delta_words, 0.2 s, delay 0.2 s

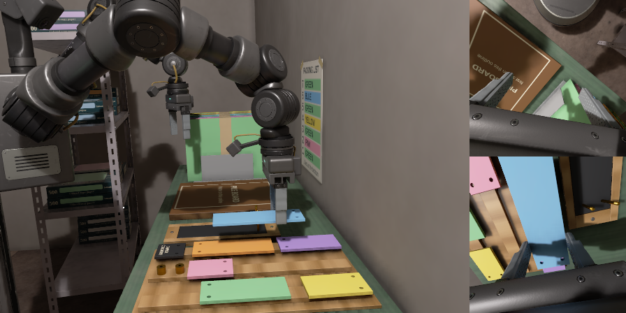R 77 265 724, 1 100 -1, -5 1 100, 57. L -177 157 1172, 0 100 0, -45 0 89, 110. Base. Camera 349, -1 20 98, 100 4 0

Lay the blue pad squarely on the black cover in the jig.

R left 8 away 10 tipaway 0 close 10 L right 0 B500500500
